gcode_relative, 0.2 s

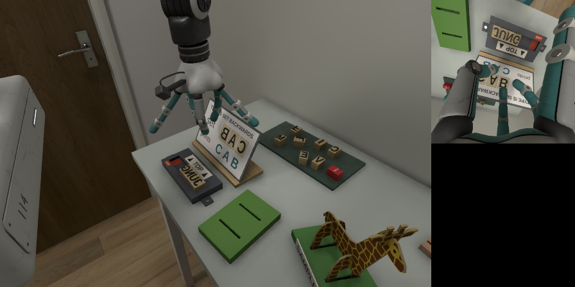R 452 203 155, 3 -4 -100, 48 88 -2, 40, tips 0 -28 147, 112 -37 130, 16 22 146, -16 23 146, -109 -35 132. Base. Camera 267 -270 482, 31 73 -61, 89 -45 -7

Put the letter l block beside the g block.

G91 G1 X41.8 Y-8.2 Z13.8 A0.0 B0.9 C16.1 S39.2
